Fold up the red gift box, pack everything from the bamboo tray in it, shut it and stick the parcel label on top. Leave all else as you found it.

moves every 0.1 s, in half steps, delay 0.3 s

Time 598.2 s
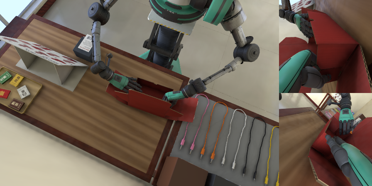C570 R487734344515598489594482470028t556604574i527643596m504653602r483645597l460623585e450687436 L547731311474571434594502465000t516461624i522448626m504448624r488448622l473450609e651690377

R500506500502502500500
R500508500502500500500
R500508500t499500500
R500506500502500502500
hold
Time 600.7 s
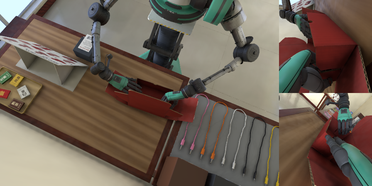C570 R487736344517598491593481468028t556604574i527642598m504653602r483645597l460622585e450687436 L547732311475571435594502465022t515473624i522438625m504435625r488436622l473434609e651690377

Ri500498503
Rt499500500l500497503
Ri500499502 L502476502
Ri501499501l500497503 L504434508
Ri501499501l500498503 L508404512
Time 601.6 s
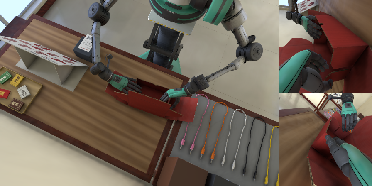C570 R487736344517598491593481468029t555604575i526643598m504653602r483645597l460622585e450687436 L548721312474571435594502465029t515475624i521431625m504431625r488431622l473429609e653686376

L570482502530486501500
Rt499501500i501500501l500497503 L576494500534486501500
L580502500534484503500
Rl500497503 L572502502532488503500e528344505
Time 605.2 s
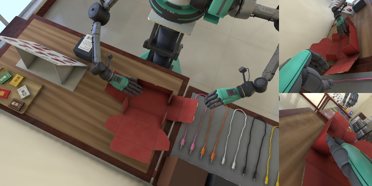C570 R487736344517598492593481468029t556604575i527644596m504653602r483645597l460623585e450687435 L598701313467593481594534507029t515475624i521431625m504431625r488431622l473429609e674642390

L472496501498512498500
L462494503498514498500
Ri500496505 L454492505498518496500
Ri500497504 L446490507496520498500
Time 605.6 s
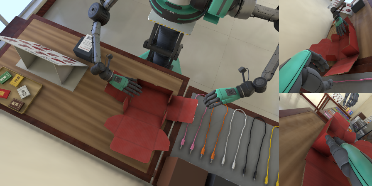C570 R487736344517598492593481468029t556604575i527644597m504653602r483645597l460623585e450687435 L597701313468593480594534505029t515475624i521431625m504431625r488431622l473429609e674642389

Rt500500499 L440490510496522498500
L436490510496522500500
Rt499501499 L434490512496524502500
Rt502500500 L436488512496522504500e477526465
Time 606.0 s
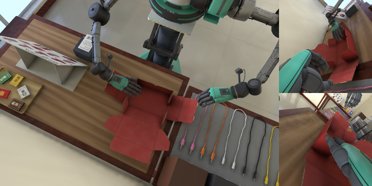C570 R487736344517598492593481468029t556604575i527643597m504653602r483645597l460623585e450687435 L588700314467593483594532493029t515475624i521431625m504431625r488431622l473429609e671645384

L442488513496520506500e477530471
Rt499500500 L448488511498516506500e479564481
L458488509498512508500e480576489
Rt498501500 L470490503498506510500e480588499
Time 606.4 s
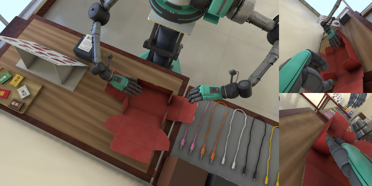C570 R487736344517598492593481468029t556604574i527644597m504653602r483645597l460623585e450687435 L575697316464592486592532477029t515475624i521431625m504431625r488431622l473429609e667650376

L486496496500500512500e482590508
L502492488500496510500e486574516
L518500486502490508500e489568522
Rt500499500 L534506481502486508500e493566532
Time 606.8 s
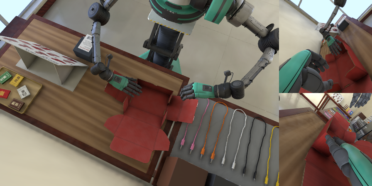C570 R487736344517598492593481468029t556604574i527643597m504653602r483645597l460623585e450687435 L566695318458590488588536468029t515475624i521431625m504431625r488431622l473429609e663662373

L550514481504482506500e495562540
Rt499500500 L560518480504480504500e497554546
Rt501500500 L568522482506478502500e499546548
Rt502500500 L574524486506476500500e499540550
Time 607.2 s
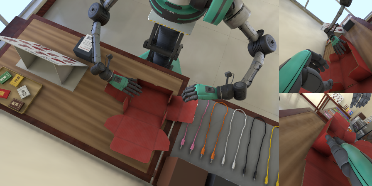C570 R487736344517598492593481468029t556604574i527643597m504653602r483645597l460623585e450687435 L569695316453587486587542473029t515475624i521431625m504431625r488431622l473429609e661676378

Rt501500500 L576526490508476498500e501534548
Rt498501500 L572526494508478496500e501526544
L566526496508480496500e503520538
L556520499506484496500e503512532
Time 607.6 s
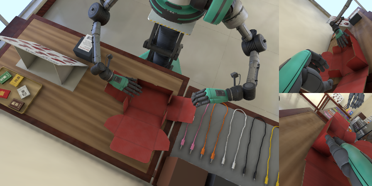C570 R487736344517598492593481468029t557603574i527643597m504653602r483645597l460623585e450687435 L582699312453587482588545488029t515475624i521431625m504431625r488431622l473429609e660686387

Rt498501500 L544516499504488496500e503508524
L528510499502492496500
L514506500502496498500
Rt497501500
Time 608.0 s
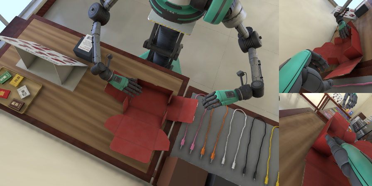C570 R487736344517598492593481468029t556604574i527643597m504653602r483645597l460623585e450687435 L594704312457588480590544501029t515475624i521431625m504431625r488431622l473429609e661691396

Rt498501500
Rt499500500
hold
Rt498501500
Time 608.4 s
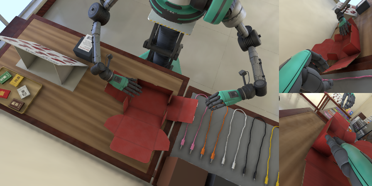C570 R487736344517598492593481468029t556604574i527643597m504653602r483645597l460623585e450687435 L600706312460589480590542506029t515475624i521431625m504431625r488431622l473429609e661692398

Rt497501500
hold
Rt499500500 L500498502
Rt499501500
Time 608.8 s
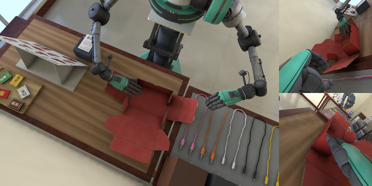C570 R487736344517598492593481468029t556604574i527643597m504653602r483645597l460623585e450687435 L600706312460589480590542506029t515475624i521431625m504431625r488431622l473429609e661692398

hold
hold
Lt508515501i500492501m500494500r500493500l501493500
Lt507521501i499490501m500491502r501490502l501491500
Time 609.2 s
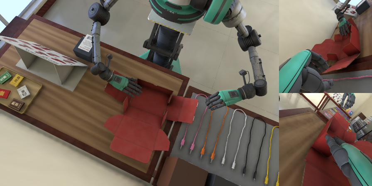C570 R487736344517598492593481468029t556604574i527643597m504653602r483645597l460623585e450687435 L600705312460589480590542506029t515475624i521431625m504431625r488431622l473429609e661692398

Lt506518501i499490501m500490502r500490501l501491499
Lt506513500i500490500m500490501r500490501l501491499
Lt507510500i502490500m501490501r499490500l499492499
Lt507510499i502490500m501490501r499490500l498492499
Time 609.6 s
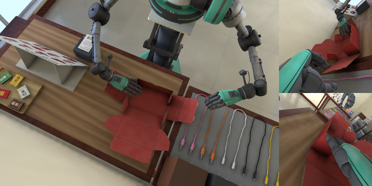C570 R487736344517598492593481468029t556604574i527643597m504653602r483645597l460623585e450687435 L600705312460589480590542506052t522490625i521423626m504425627r488423623l473422609e661692398

Lt507511497i502490499m500490500r499490500l497492498
Lt508511496i501490499m500490500r499490499l498492498
Lt507509497i501490499m500490500r499490499l498492497
Lt507505498i500490498m500490499r499490498l498492497
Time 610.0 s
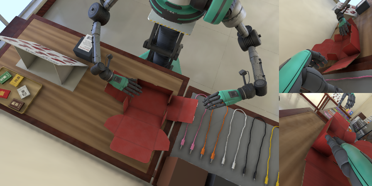C570 R487736344517598492593481468029t556604574i527643597m504653602r483645597l460623585e450687435 L600705312460589480590542506077t529504625i522411626m505412628r487411623l472412608e661692398

Ri500496504 Lt508502498i500490497m500490499r499490498l498492497
Lt510500498i500490497m500490498r499490497l498492496
Rt499500499 Lt510500498i501490497m500490498r499490497l498493496
R498502502t500499499i500496504 L484508500500508498500t510499497i501491496m500490497r499490497l498493496
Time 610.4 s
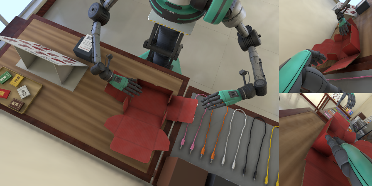C570 R487736344517598492593481468029t556604574i527643597m504653602r483645597l460623585e450687435 L600705312460589480590542506096t538514621i523398624m505400628r486398622l469401604e661692398

R498492502t499500500i500496505 L458520505500522496500t510499497i501492496m500490497r499491496l498493495
R498482500t501499500 L436528510500532494500t509500497i501493496m500490496r499491496l498494495
R500474498t499500500 L428532512502538494500t505500498i501491495m500490496r499491495l498495496
R500470498i501500500 L426532512502538494500t507499498i501492495m500490496r499491495l498494495
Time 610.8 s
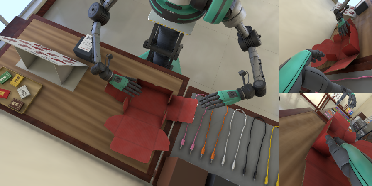C570 R487736345517598492593482468028t555604574i526641598m504653602r483645597l460623585e450687436 L598706312460590481591542503096t551513618i524386620m505387625r485385618l467392599e661691398

R500468498i500503497 L428532512500538494500t508499497i501492495m500490495r499491495l498494494
R500468492498500502500t499501500i500504495 L428532514500536494500i500493495m500490495r499491494l498495495
R502464482496502506500t499501501 L430532514500532496500t509499496i500493495m500491495r499492494l498495495
R503460466494502510500t503499501 L434530516500524500500t509499495i500495495m500491494r499492493l498495494
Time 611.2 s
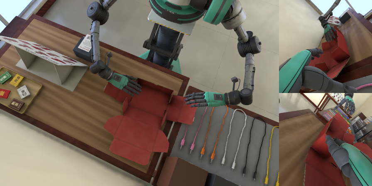C570 R487731344516598492593483468027t555603574i527639602m504653602r483645597l460623585e449686436 L584713315460592492591537480096t560513615i525376614m505374620r484374612l464385593e657690387

R503454446490504514500t500500501i500501499 L440530516500516504500t509499495i501495495m500491494r500493494
R504448428488506518500 L444530515500508508500t508499496i501495496
R506444416485508520500t499501500 L446530515500502512500i501493493m500496497r500497498
R506440410483508522500 L448530515500500512500t505498497i501494494m500497498r500498499
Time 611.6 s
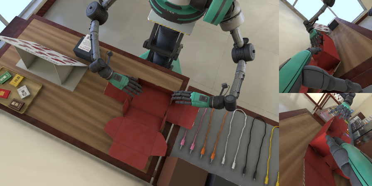C570 R487723340511599489593486467029t556603574i527643597m504653602r483645597l460623585e449683433 L571719318462592500586536462096t572512610i525368608m505362613r483363604l462378586e649692378

R504442406483508524500e526454435 L448530515500500512500t507498496i500497497r500498498
R504452426487508520500 L458524513500500510500m500498499r500497498
R501474460t501500500 Lt505499497i500497497m500498499r500497497
Lt507498495i500497497m500498499
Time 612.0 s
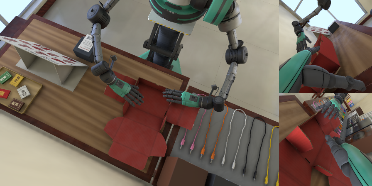C570 R487714325498598481593494464029t556604575i527643597m504653602r483645597l460623585e453677422 L561725321456590502582541461096t578511606i526362603m505357609r483359601l461377585e642698378

Lt507498495i501497497m500498499
R500500502498500500500 Lt508498494i501497497m500497498
Rt498501500 Lt508497493i501497497m500497498
R500500500 L500500500t508497493i500497497m500497498
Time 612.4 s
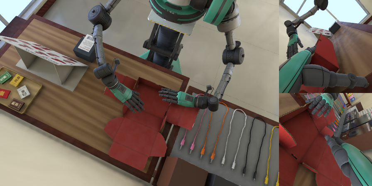C570 R487708315489596476592501461029t557603574i527643597m504653602r483645597l460623585e456672415 L556728322452588502580545461096t586509601i526359600m504354608r483356598l461377585e639701379

Lt507497493i500497497m500497498
Rt501500500 Lt507497493m500497497
Lt506497493
R500498502 L500500502t505497494i500502502
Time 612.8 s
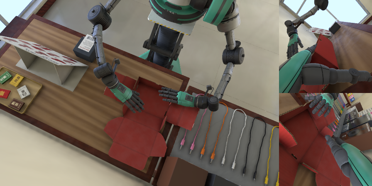C570 R487708315489596475592500461029t556604574i527643597m504653602r483645597l460623585e456672415 L556728322452588502580545461096t597505591i527355595m504349605r483356598l461377585e639701379

Rt499500500 Lt505497493
Rt498501500 Lt503498496
Rt498501500 Lt504498495
Rt500501500 Lt505497493
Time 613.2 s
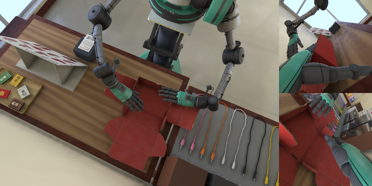C570 R487708315489596475592500461030t557603574i527643597m504653602r483645597l460623585e456672415 L556728322452588502580545461096t604501584i527355595m504347602r483356598l461377584e639701379

Rt498501500 Lt506496491
Rt506494504i499495505m500498502r500499500 Lt505496491
Rt521469520i497486515m500488511r501495505l501499502 Lt505496491
Rt515439538i495472523m500474518r502484513l503496506 Lt504496492
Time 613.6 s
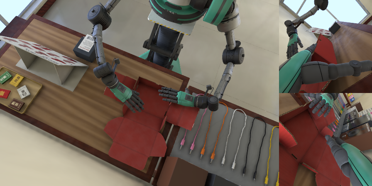C570 R487707315489596475592500461029t556604574i527643597m504653602r483645597l460623585e456672415 L556728322452588502580545461096t610498575i527356596m504347602r483356598l461377584e640701379

Rt483414545i496470521m500468517r503478517l508489512 Lt504497493
Rt442412532i497479512m500468512r503476515l509488512 Lt503496492
Rt449441514i499488506m500479506r502483509l508487511 Lt503496493
Rt466470500m500488503r502485506 Lt503496493
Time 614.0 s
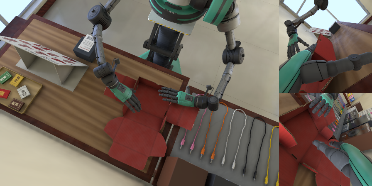C570 R487707315489596475592500461042t575578592i524630611m504641613r484639603l461622587e456672415 L556728322452588502580545461096t616493565i527356596m504347602r483356598l461377584e640701379

Rt487488497r501490504l502495504
Rl501499501 Lt501493497
Lt501489494
Lt501489495
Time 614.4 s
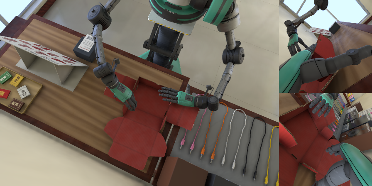C570 R487707315489596475592500461096t522493625i521606624m504608625r487613619l471605601e456672415 L556728322452588502580545461096t620488556i527356596m504347602r483356598l461377584e640701379

Lt500491497
Lt499493499
Lt499495498
Lt499495499
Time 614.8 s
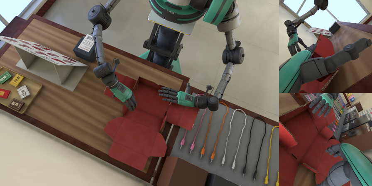C570 R487707315489596475592500461096t515488623i521606624m505607626r487607621l472604602e456672415 L556728322452588502580545461096t621477549i527356596m504347602r483356598l461377584e640701379

Lt498495500
Lt498496500
Lt499497499
Lt499498499
Lt499498499
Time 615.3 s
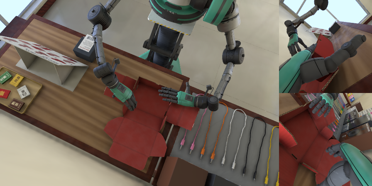C570 R487707315489596475592500461096t515488623i521606624m505607626r487607621l472604602e456672415 L556728322452588502580545461096t620469548i527356596m504347602r483356598l461377584e640701379

hold
Lt499497500
Rt500508501i500492501m499496499r500496500l500497502 L502500498t499496500
Rt500514501i500486501m499490499r500490500l501493504 L506508492500502500500
Rt500515501i500485501m500488500r500488500l501491504 L508514486498506502500t500498499
Rt500513500i500487500m500487500r500488500l501491504 L506520486
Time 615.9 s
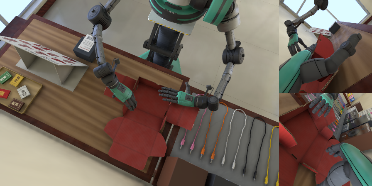C570 R487707315489596475592500461096t515488623i521606624m505607626r487607621l472604602e456672415 L556728322452588502580545461096t617464547i527356596m504347602r483356598l461377584e640701379

Rt500512500i500488500m500487500r500488500l500492503 L506524488496504502500t500499499
Rt500513500i500488500m500488500r500488500l500491502 L504526494496502500500t500499499
Rt500513500i500488500m500488500r500488500l500488501 L502528496496502500500t500499499
Rt500511500i500488500m500488500r500488500l500486501 L500526496496502500500t500499499
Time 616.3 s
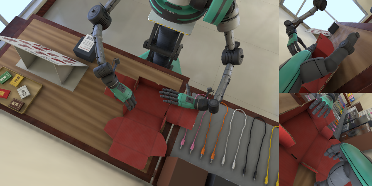C570 R487707315489596475592500461072t515504624i521589625m504594625r487594622l473595607e456672415 L557730320451587502579545458094t617461546i527356596m504347602r483356598l461377584e638701378

R502498500t500509500i500495500m500488500r500488500l500487500 L498524492494500502500t500499499
R504498500498502500500t500502500i500496500m500495500r500495500l500494500 L494518488494500502500t500500498
R506498500t500502500m500495500r500495500l500496500 L492512484494500502500t500500498
R508500502500504500500t500502499i500497499m500499500 L491510480t500500498i500501501
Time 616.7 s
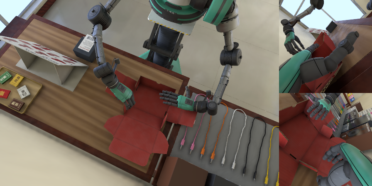C570 R487707315489596475592500461045t515517624i521576625m504580625r487581622l473583609e456672415 L557735319451587501578545456093t617460545i527356596m504347602r483356598l461377584e636702377

R510500500500504500500t500499500i500499500m500500501r500499500l500499500 L491508480496500500500t500499498i500502502
Rt500503500i500498500m500499500r500499500l500499500 Li501502503
Rt501512497i500494499m500497499 Li501503504
Rt499500500i500501500m500499500 Lt500499499
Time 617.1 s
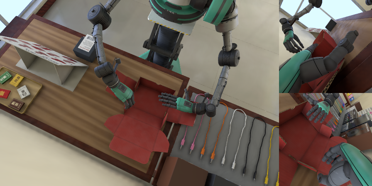C570 R488707315488596474591500459032t515523624i521570625m504571625r487571622l472573609e455672415 L556738316450586498577544454093t617459543i526356596m504347602r483356598l461377584e633702376

Rt499497500 Lt500499499i501501502
Rt499494502i500504501 Li502499499
R496520502 Li502497497
R492548504 Li501497497
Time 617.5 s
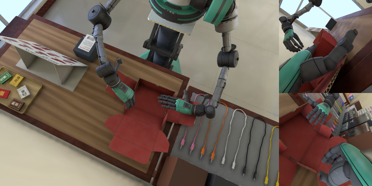C570 R489707315488596474591500458022t516530623i521566625m504569625r488570622l472572609e455673415 L555739314449586497577544454091t617458541i527358599m504347602r483356598l461377584e632702375

R492566504 Lt500501501i500497497
R498562502500502500500 Li500497497
R504552500 Lt500500499i500497496
R508546498 Li500498497
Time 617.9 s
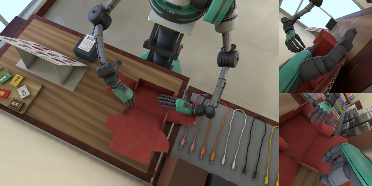C570 R488711315488596474591500458030t515524625i521570626m504570626r488570622l472572609e456674416 L555739314449586497577544454091t617458541i528355596m504347602r483356598l461377584e632702375

R508530498 Li500499499
R504514498 Li500501500
Lt500500501i500500501
Li501502503
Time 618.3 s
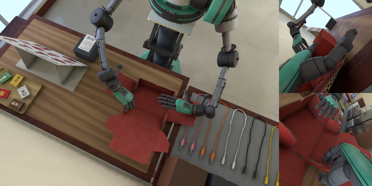C570 R489723315488596475590500457030t515524625i521570626m504570626r488570622l472572609e458679417 L555739314450586497577544454094t617458540i527352590m504347602r483356598l461377584e632702375

L500500500i501506508
Rt500506500i500496500m500495500r500496500l500496500
R502498500t500507500i500495500m500494500r500495500l500495500 Lt500500499i501506507
R504498500i500494500m500494500r500495500l500495500 Lt500500499i500504505
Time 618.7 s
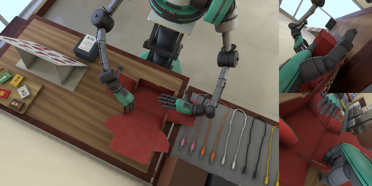C570 R489725315488596475590500457030t515524625i521570626m504570626r488570622l472572609e458679417 L555739314450586497577544454093t617458541i527352591m504347602r483356598l461377584e632702375

R506498498t500505500i500494500m500494500r500495500l500495500 Lt500501500i500502502
R506498498t500505500i500494500m500494500r500495500l500495500 Lt500500501i500499498
R506498498t500505500i500494500m500494500r500495500l500495500 Lt500499500i500497497
Rt500506500i500494500m500494500r500495500l500495500 Lt500499500i501497497
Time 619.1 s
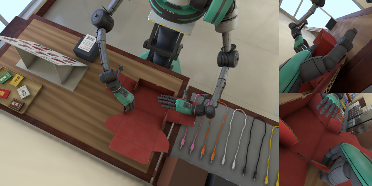C570 R489725315488596475590500457021t515530625i521566626m504565626r488566622l472568609e458679417 L555739314450586497577544454090t617458540i527358599m504347602r483356598l461377584e632702375

R504500498t500506500i500494500m500494500r500495500l500495500 Lt500500501i501497497
R504500498t500506500i500494500m500494500r500495500l500494500 Lt500501501i502497497
R506498498t500504499m500499499r500494500l501494500 Lt500501499
Rt501513495i499494497m500497497r500493500l501493500 Lt500500498i502498496
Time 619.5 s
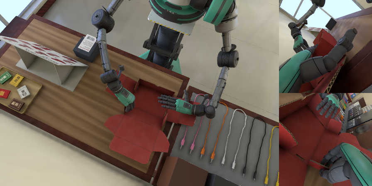C570 R490724315488596475590500457007t515536625i521558626m504557626r487560622l472561609e459679416 L555739314450586497577544454091t617457540i526356597m504347602r483356598l461377584e632702375

R504500500t503523489i499490494m501494496r500494499 Lt500500499i502498497
Rt504529486i499487493m501492496r501495498 Lt500500501i501497496
Rt504527487r501493497
Rt503526488i499486494 Lt500499500i500497496
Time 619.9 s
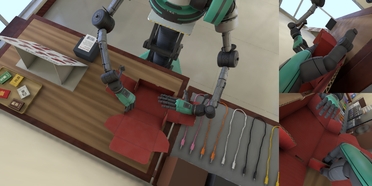C570 R491724314488596475590500457000t515539625i521553626m504554625r487554622l472554609e459679416 L555739314450586497577544454092t617458540i527354594m504347602r483356598l461377584e632702375

Lt500499500i499498497
R500498506496500500500 Lt500500501i498499498
R506496516490500504500m500493497 Lt500501501i498500500
R511496528486500506500 Lt500501499i499503504
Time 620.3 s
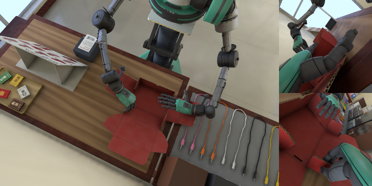C570 R492724314488596475591500458000t515541624i522553625m505554625r487554623l473551609e459679416 L555739314450586497577544454094t617458541i528351590m504347602r483356598l461377584e632702375

R515496532484500508500 Lt500500499i500506508
R513502532484500506500e473506543 Li501506508
R515504530482500506500 Li502507508
R515506528484500506500m500494497r502494497 Lt500500501i503507508
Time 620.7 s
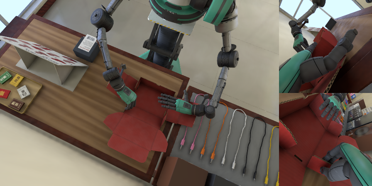C570 R492724317485594469591500458000t516541624i523553625m504553625r487553622l473551609e456681420 L555739314450586497577544454094t617458541i526351590m504347602r483356598l461377584e632702375

R515508530484500506500
R513512530484500506500 Li501502502
R511518530484500506500 Lt500500499i499497496
R511526528486500506500 Lt500500499i496497496
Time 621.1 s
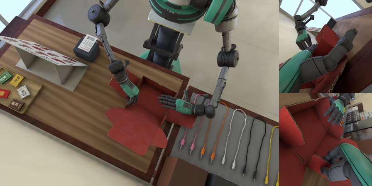C570 R495724322481589459591500458000t516541624i523553625m504553625r487551622l473551609e452682428 L555739314450586497577544454090t617458541i528359600m504347602r483356598l461377584e632702375

R511532528488500506500r500496498 Li494495495
R509532524492500506500 Li497496495
R504530514 Li501498498
Rr501497499 Lt500500501i504500500
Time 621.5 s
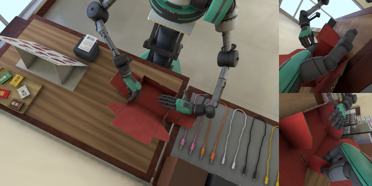C570 R497724327477582448591499458000t515541624i523553625m504552624r488551621l473551609e449685435 L555739314450586497577544454090t617458541i527359599m504347602r483356598l461377584e632702375

Li503501501
Lt500500499i502502502
Rt504524488i497487494 Li501502502
R496522502504500500500t504521491i497488495m501495498r500498499 Lt500500499
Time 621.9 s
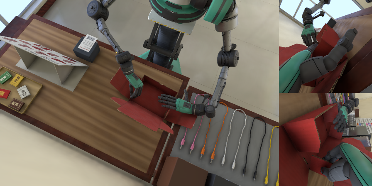C570 R499725330474578443591499458000t514541624i523554625m504553624r488551621l473551609e449686439 L555739314449586497577544454092t617458541i526355596m504347602r483356598l461377584e632702375

R498518502502500500500t504518492i498489495m501496498 Lt500500501i499501501
R500516504500500502500t504516494i499490496 Li498500500
R502514506498500502500t504515494i500490496 Lt500499500i497499499
R502514508496500502500t503514495 Lt500499500
